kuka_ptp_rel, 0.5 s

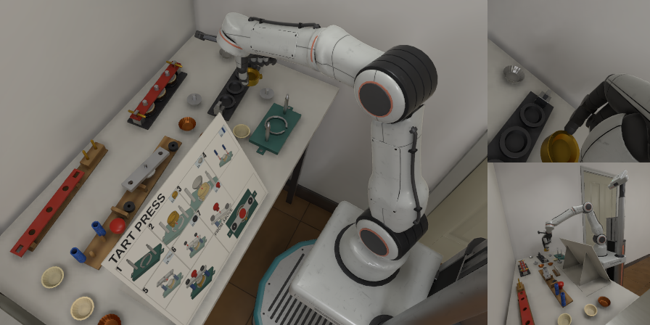R joints 15 16 101 -61 63 71, 609 -269 122, 1 -3 -100, 18 -98 3, 31, tips 22 32 176, 23 104 178, 9 64 89, -14 60 80, -31 59 72. Torso joints 455. Base. Camera 152 467 973, 29 -45 -84, -83 -56 2

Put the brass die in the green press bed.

PTP_REL {A1 -3.16, A2 -4.01, A3 3.09, A4 -4.07, A5 18.42, A6 10.39}
GRIP(15.9)
